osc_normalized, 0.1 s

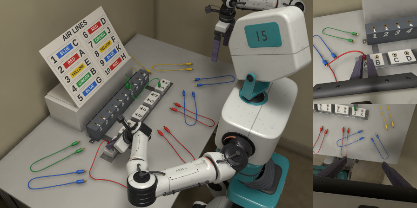R 306 -317 304, 0 0 -100, 0 -100 0, 128. L 555 246 61, 65 0 -76, 1 -100 0, 13. Base. Camera -19 857 1173, 34 -60 -72, -87 -50 1

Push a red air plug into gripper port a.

[0.000, 0.000, 0.000, 0.000, 0.000, 0.000, -1.00, 0.000, 0.000, -0.030, 0.004, 0.001, 0.000, 0.99, 0.000, 0.000, 0.000]
